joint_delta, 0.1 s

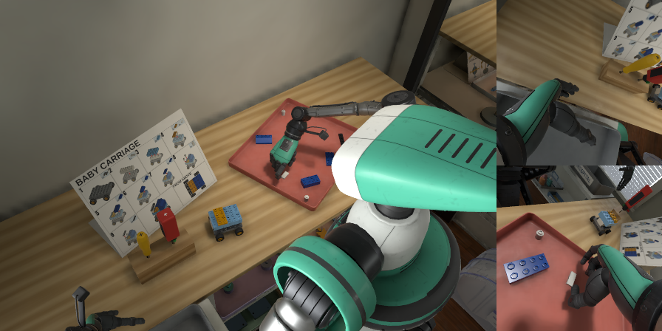R joints 68 49 -92 69 124 -62 -96, 473 -236 34, 1 1 -100, -15 99 1, 32, tips 17 15 108, 15 81 115, 7 44 74, -10 40 66, -22 39 60. L joints 3 46 29 82 71 -98 23, 382 479 151, -20 -74 -64, -77 -29 57, 96, tips 15 12 123, 21 -106 124, 4 -106 125, -13 -107 122, -28 -104 102. Torso joints 320. Base. Camera -112 535 1225, 45 -45 -77, -71 -70 0

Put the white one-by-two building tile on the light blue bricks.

R490488495475507506481498t500502499i501497498m500499499r500500500l500500500 Lt500500500i500500500m500500500 B500500500
